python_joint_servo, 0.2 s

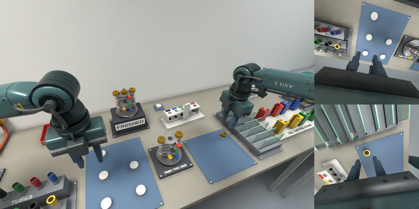R joints 94 43 -104 76 -84 80 -75, 549 -288 89, -1 0 -100, -96 -28 1, 36. L joints 89 52 -83 130 -87 95 -81, 338 171 157, 0 0 -100, 35 -94 0, 36. Torso joints 366. Base. Head 0 37. Camera 116 -1 504, 80 0 -60, -1 -100 0
right.servo_j([1.635, 0.754, -1.811, 1.320, -1.467, 1.401, -1.306])
right.gripper.move(0.036)
left.servo_j([1.557, 0.904, -1.450, 2.270, -1.511, 1.659, -1.417])
left.gripper.move(0.036)
torso.move(0.366)
base.move(0.000, 0.000, 0.000)
head.move(-0.005, 0.647)

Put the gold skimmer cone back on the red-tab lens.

right.servo_j([1.578, 0.750, -1.819, 1.310, -1.499, 1.337, -1.376])
